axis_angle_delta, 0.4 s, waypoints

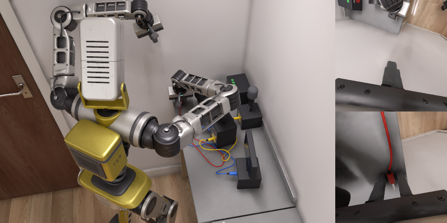R 459 -35 874, 18 13 -97, -59 81 0, 28. L 476 81 1203, 34 0 -94, -63 75 -23, 0. Base. Camera -524 -637 2186, 53 37 -77, 49 -87 -8

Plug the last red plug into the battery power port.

right position: 0.0 -0.1 -0.1; rotation: 0.05 0.28 0.96 0.5; gripper: 0.0
left position: 0.0 0.0 0.0; rotation: -0.64 0.77 0.05 0.7
base: 0.0 0.0 0.0
